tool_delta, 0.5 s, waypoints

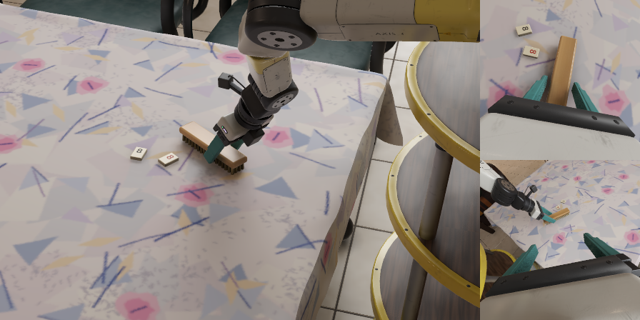R 232 763 1567, -64 68 -37, -49 2 87, 110. L -10 985 1373, -35 85 39, 74 0 67, 60. Camera 1532, 2 59 81, 100 -3 0

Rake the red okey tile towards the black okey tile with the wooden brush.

R500500500500500500500 L502501490500500500517
